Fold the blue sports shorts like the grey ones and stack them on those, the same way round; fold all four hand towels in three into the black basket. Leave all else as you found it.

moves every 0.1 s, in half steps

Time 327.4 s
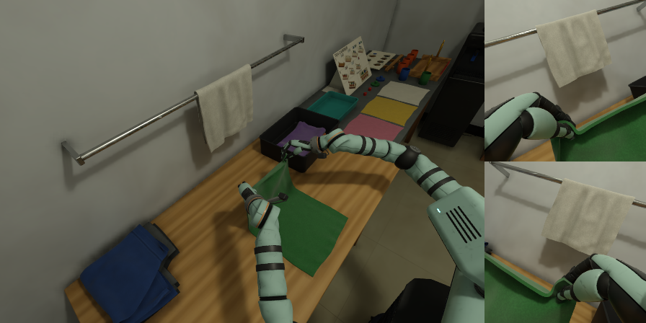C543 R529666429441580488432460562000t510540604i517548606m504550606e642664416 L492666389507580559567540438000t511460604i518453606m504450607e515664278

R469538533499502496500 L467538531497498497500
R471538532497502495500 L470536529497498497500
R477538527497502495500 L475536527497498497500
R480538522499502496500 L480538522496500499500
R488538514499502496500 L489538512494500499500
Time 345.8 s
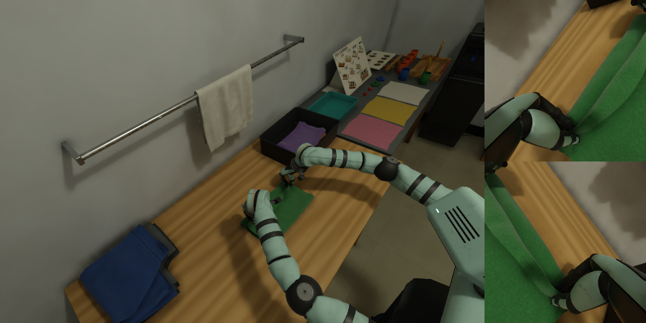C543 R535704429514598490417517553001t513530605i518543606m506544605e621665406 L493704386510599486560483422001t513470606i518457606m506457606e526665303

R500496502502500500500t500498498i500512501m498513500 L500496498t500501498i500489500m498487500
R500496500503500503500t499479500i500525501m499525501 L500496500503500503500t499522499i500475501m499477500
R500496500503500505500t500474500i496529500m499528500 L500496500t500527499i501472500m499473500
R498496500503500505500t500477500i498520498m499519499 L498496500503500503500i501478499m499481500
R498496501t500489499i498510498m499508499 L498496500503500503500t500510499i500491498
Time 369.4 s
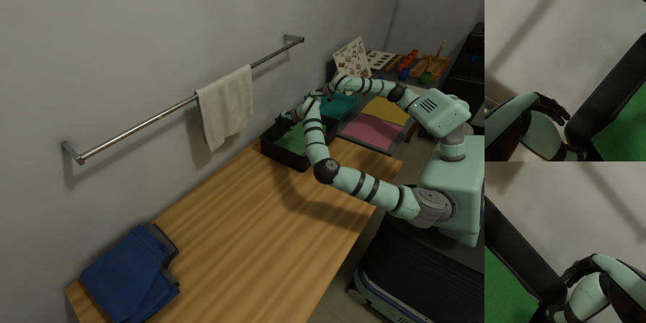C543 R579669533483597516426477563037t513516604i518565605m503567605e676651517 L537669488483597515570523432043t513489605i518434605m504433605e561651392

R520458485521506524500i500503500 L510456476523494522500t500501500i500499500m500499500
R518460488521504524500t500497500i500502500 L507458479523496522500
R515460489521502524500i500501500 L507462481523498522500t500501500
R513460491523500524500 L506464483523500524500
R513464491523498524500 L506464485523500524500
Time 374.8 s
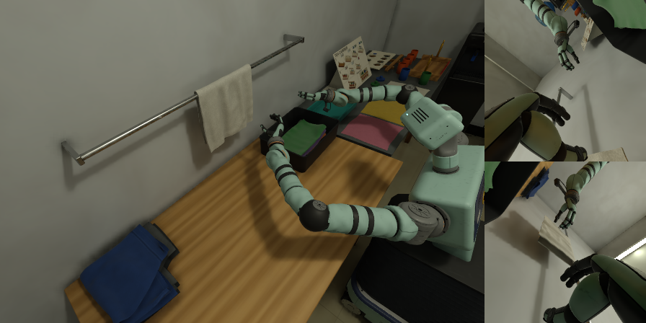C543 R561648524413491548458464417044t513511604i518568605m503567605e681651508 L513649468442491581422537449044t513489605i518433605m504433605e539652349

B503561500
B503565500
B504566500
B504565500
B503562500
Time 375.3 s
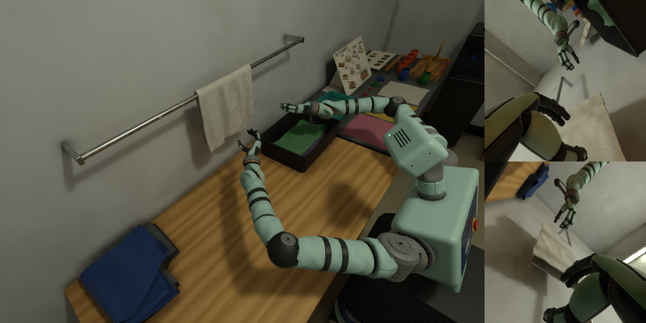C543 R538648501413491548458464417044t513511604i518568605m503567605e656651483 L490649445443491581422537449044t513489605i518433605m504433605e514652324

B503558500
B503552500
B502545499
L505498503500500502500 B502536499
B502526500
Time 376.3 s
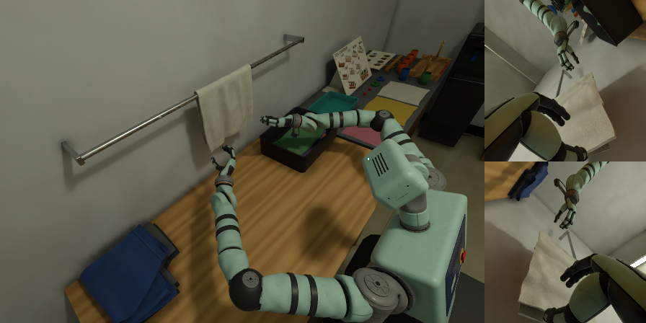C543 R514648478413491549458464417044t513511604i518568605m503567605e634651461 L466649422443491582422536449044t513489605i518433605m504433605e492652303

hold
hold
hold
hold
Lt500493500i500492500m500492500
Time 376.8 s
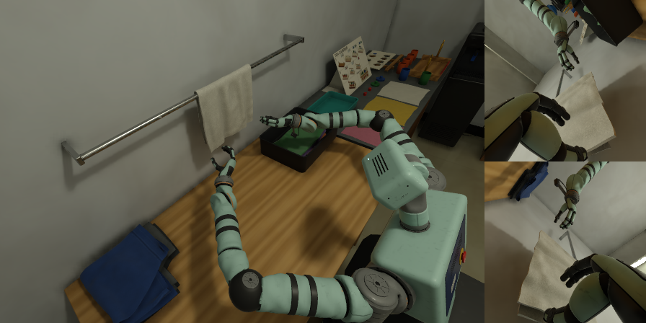C543 R514648477413491548458464417044t513511604i518568605m503567605e634651461 L466649421443491582422536449044t513489605i518433605m504433605e492652302

Lt500482500i500494501m500484501
Li501484498m500484500
Li501484498m500484499
Li501484496m500484497
Li501485495m500484496
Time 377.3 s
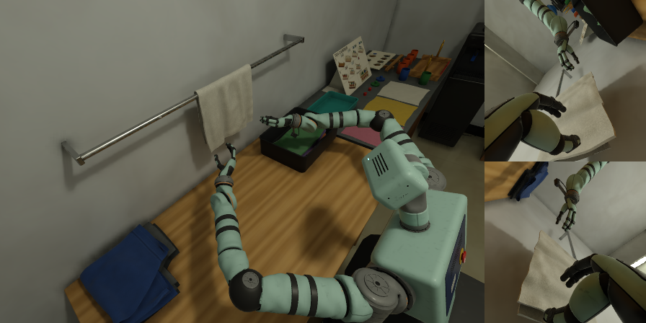C543 R514648477413491548458464417044t513511604i518568605m503567605e634651461 L466649421443491582422536449048t513472605i519412604m503410605e492652302

Li501485494m500484495
Li501485493m500488496
Li501488493m500491497
Li501493495m500494498
Lm500494498
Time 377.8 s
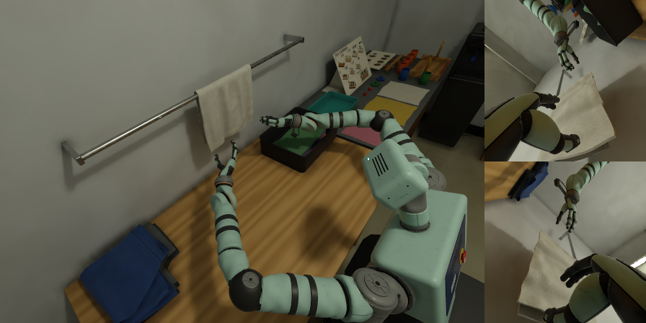C543 R514648477413491548458464417044t513511604i518568605m503567605e634651461 L466649421443491582422536449068t513471605i520392594m503390599e492652302

Lm500495499
Lm500496499
Li500498498m500498499
hold
L501498496
hold
Li500497497
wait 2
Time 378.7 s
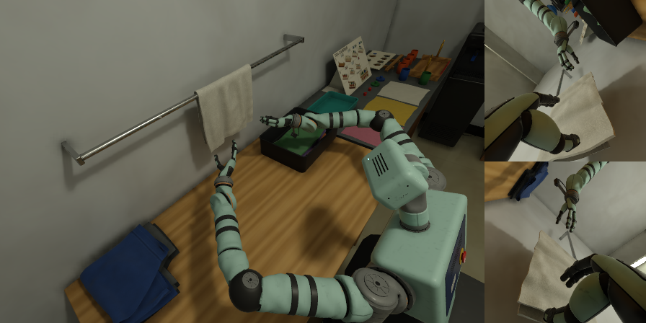C543 R514648477413491548458464417044t513511604i518568605m503567605e634651461 L466649421443491582422536449070t513471605i520393595m503385597e492652302

Rt500513500i500510500m500513500
Rt500517501i500512500m500516501
Rt500516500i501516498m500516500
Rt500509500i501516497m500516498
Ri501516496m500516497
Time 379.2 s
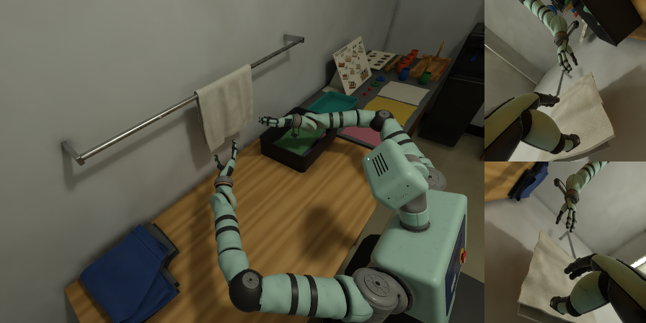C543 R514648477413491548458464417048t513528605i519588603m503589605e634651461 L466649421443491582422536449070t513471605i520393595m503385597e492652302

Ri501515495m500516496
Ri501515493m500514495
Ri501514492m500511496
Rm500508497
Ri501505496m500506498
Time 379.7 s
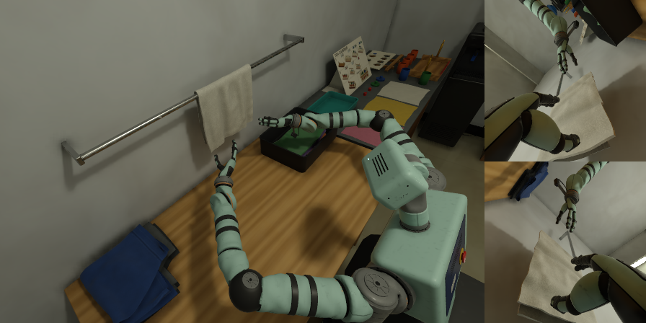C543 R514648477413491548458464417067t513529605i520608594m503608599e634651461 L466649421443491582422536449070t513471605i520393594m503385597e492652302

Rm500505498
Rm500505499
Ri500503498m500504499
R500500502 L500500502
R498504508 L496504507
R495506513i500501500 L489508510
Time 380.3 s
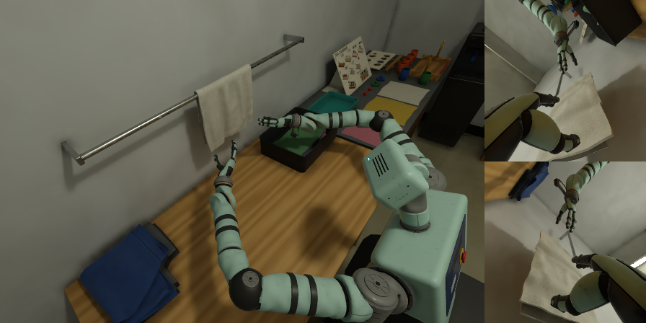C543 R513649478413491548458464417071t513529605i520610592m503615597e633651461 L465650422443491582422536449070t513471605i520393594m503385597e492653303

R492508516 L486512513
R487510517 L483512516
R485510519 L481512518
R482508520 L479510517500500500500
R483506518 L481506518
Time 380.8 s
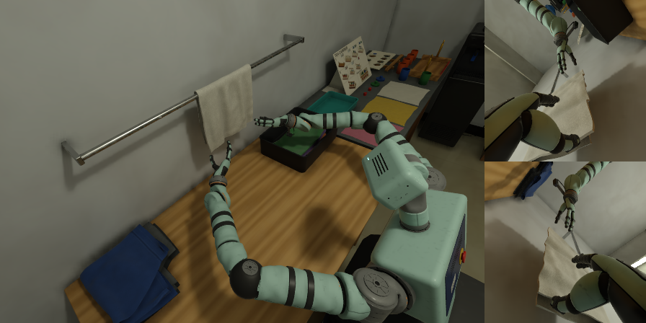C543 R509652484413491548458464417071t513529605i520609593m503615597e627653460 L459654427443491582422536450070t513471605i520392594m503385597e492655311

R481504516 L482504520
R480502515 L482504520500500500500
R478500513 L484502521
R477500511 L489500520
R482500506 L492498516
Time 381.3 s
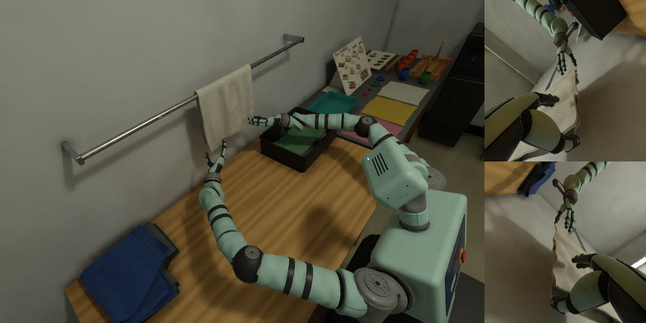C543 R503653489413491548458464417071t513529605i520609593m503615597e617655457 L454655433444491582421536450070t513471605i520392594m503385597e494656320

R489498503 L495498511
hold
hold
hold
hold
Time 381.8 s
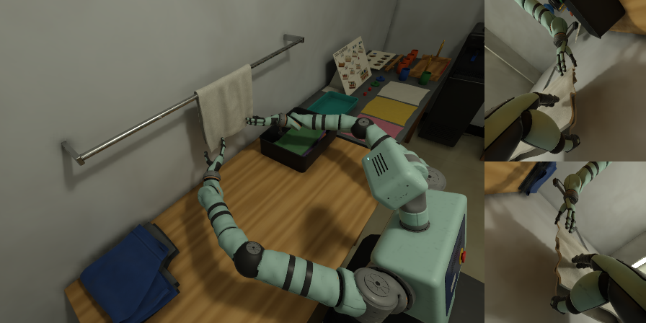C543 R500654490413491548458464417071t513529605i520609593m503615597e615656457 L453656435443491582422536450070t513471605i520392594m503385597e494657323

R500498494 L504496501
R498496491 L507496504
R496496491 L511496505
R495494486 L513494505
R494494484 L514494508
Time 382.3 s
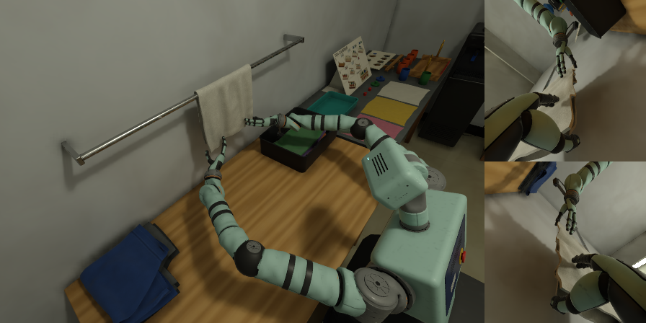C543 R499653488413491548458464417071t513529605i520609593m503615597e614656456 L455655437443491582422536450070t513471605i520392594m503385597e494657324

R491492485 L514494510
R491492485 L514492510
R492492483 L514490508
R494492484 L514490508
R495490486 L513492507i500499499
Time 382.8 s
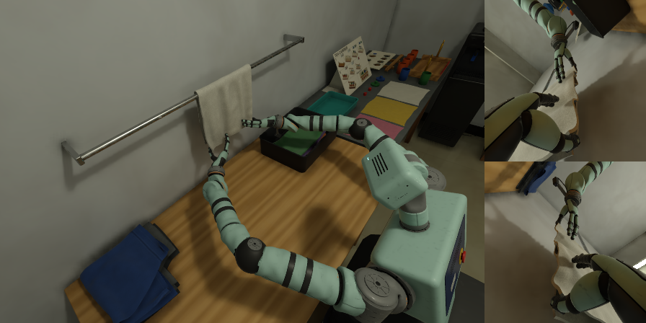C543 R496652485413491548458464417071t513529605i520609593m503615597e612655455 L457654440443491582422536450071t513471605i520391593m503385597e495656326

R497492489 L511492505
R498494491 L510494502
L506496500
hold
hold
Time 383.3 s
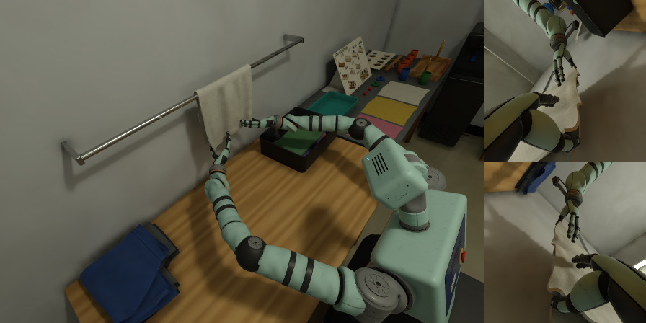C543 R495651483413491548458464417071t513529605i520609593m503615597e611655455 L459653441443491582422536450070t513471605i520393594m503385597e495656326

hold
hold
hold
hold
hold
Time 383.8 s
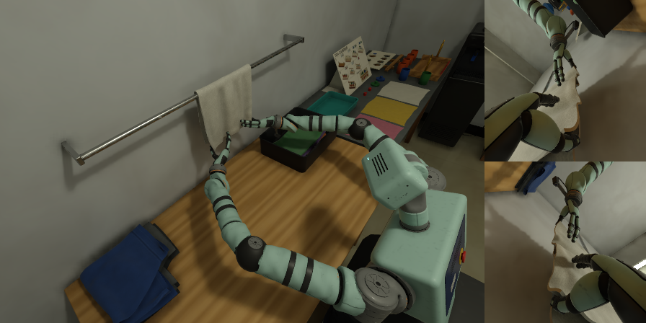C543 R495651484413491548458464417071t513529605i520609593m503615597e611655455 L459653441443491582422536450070t513471605i520392594m503385597e495656326

hold
hold
hold
hold
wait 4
Rt500498500i499494505m500492504 Lt500501500i500503502m500508504
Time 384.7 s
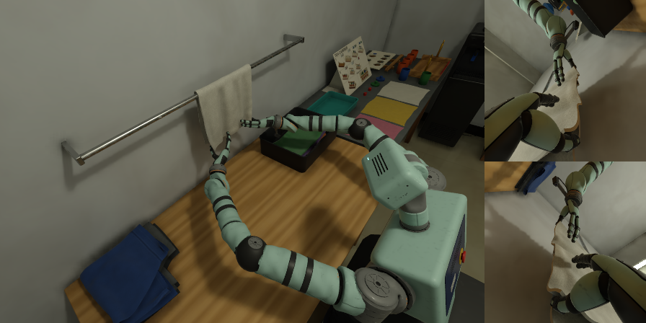C543 R495651484413491548458464417071t513529605i520609593m503615597e611655455 L459653441443491582422536450070t513471605i520392594m503385597e495656326

R504496499t500502500i497469513m500470508 L503496497t500497500i498524512m500530508
Ri498471512
R505496497t500500499 L501496494
R507496498t500503499i500491501 Lt500497500i499505501
Ri500494500m500495500 Lt500496500i500502500m500505500
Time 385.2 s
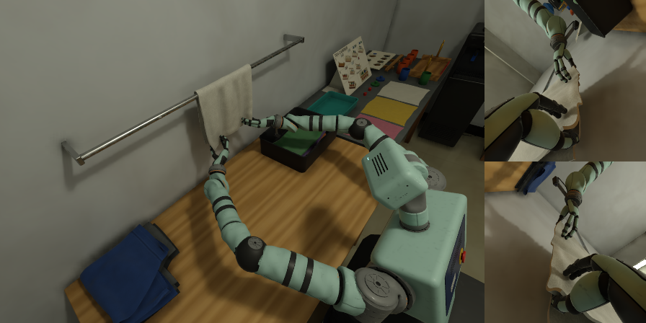C543 R495651484413491548458464417040t513530604i518579605m503585605e612655455 L458653441443491582422536450040t513468605i518417606m503415605e495656326

R504498499t500501500i500495500 L503498497t500496500i500500499m500505500
Rt500501500i500494500m500495500 Lt500496500i500498499m500505500
Ri500494500m500495500 Lt500495499i500497498m500505500
Ri500495500m500495500 Lt500494499i500497498m500505500
Rt500501500i500495500m500495500 Li500493498m500505500
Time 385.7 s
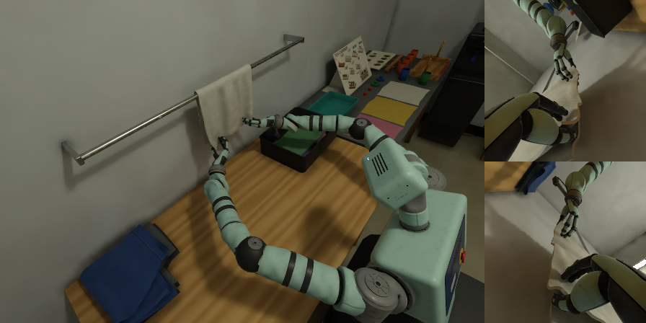C543 R495652484413491548458464417031t513532604i518571605m503579605e612655455 L458654441443491582422536450029t513463604i518421607m503422605e495656326

Ri500495500m500495500 Lt500497500i500492498m500505500
R503496497t500501500i500495500m500495500 Lm500505500
Rt500502500i500495500m500495500 Lm500505500
Rt500497500i500495500m500495500 Lm500505500
Ri500495500m500495500 Lm500505500
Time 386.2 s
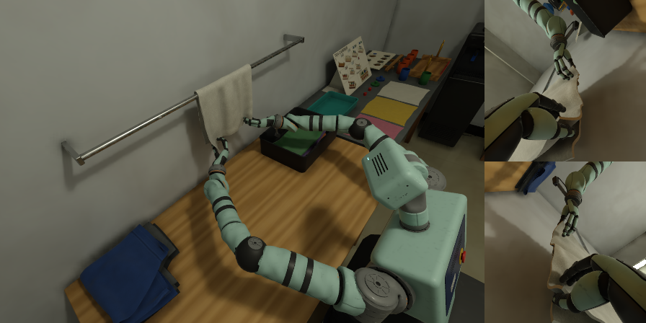C543 R495651484413491548458464417021t513533604i518563605m503571605e612655455 L458654441443491582422536450025t513459604i518413605m503430605e495656326

Ri500495500m500495500 Lm500505500
Rt500497500i500495500m500495500 Lm500505500
Ri500495500m500495500 Lm500505500
Rt500498500i500495500m500495500 Lm500505500
Rt500498500i500495500m500495500 Lm500505500
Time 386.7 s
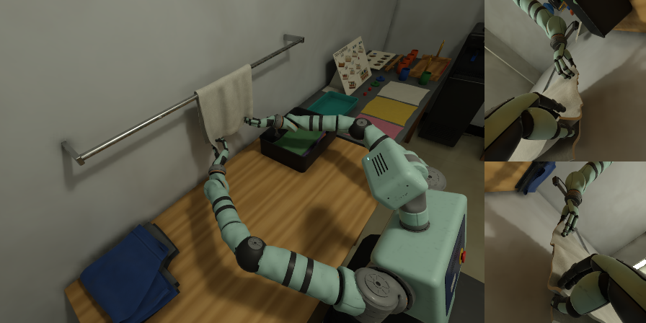C543 R495651484413491548458464417018t512528604i518555605m503563605e612655455 L458654441443491582422536450021t513459604i518413605m503438605e495656326

Rt500498500i500495500m500495500 Lm500505500
Rt500498500i500495500m500495500 Lm500505500
Ri500495500m500495500 Lm500505500
Rt500498500i500495500m500495500 Lm500505500
Ri500495500m500495500 Lm500505500
